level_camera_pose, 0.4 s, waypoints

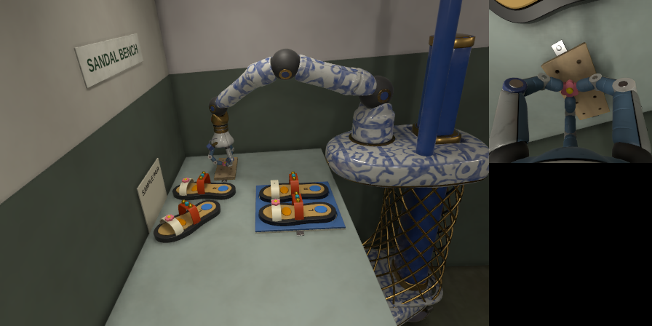R -134 587 1194, -1 100 -1, -52 0 85, 24, tips 0 -21 132, 17 9 132, -17 10 132. Base. Camera 638, -4 44 90, 100 9 0
R466647548499600499448500585024t500500500i500500500m500500500 B500500500

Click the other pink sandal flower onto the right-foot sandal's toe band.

R495640518500600499427500568009t500503498i493497496m506497497
